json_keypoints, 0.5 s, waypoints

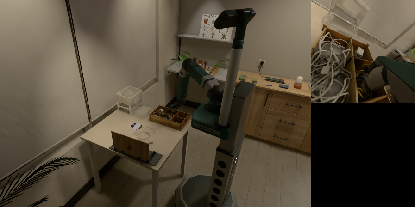R 522 -219 41, 3 6 -100, 84 -54 0, 0, tips 14 38 125, 24 46 124, 7 48 126. Base. Camera -329 1239 1151, 50 -70 -51, -82 -58 0
{"arm": {"points": [518.3, -226.2, 160.6, 513.5, -214.0, 40.9, 530.4, -224.7, 40.8], "thumb": [14.0, 38.3, 125.0], "index": [23.8, 45.7, 124.2], "middle": [6.5, 47.8, 125.5]}, "base": [0.0, 0.0, 0.000]}

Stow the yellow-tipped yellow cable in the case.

{"arm": {"points": [517.7, -227.4, 159.4, 513.1, -215.4, 39.6, 530.3, -226.4, 39.6], "thumb": [17.2, 60.8, 116.4], "index": [20.5, 38.0, 120.9], "middle": [5.1, 38.4, 120.4]}, "base": [0.1, 0.0, 0.000]}
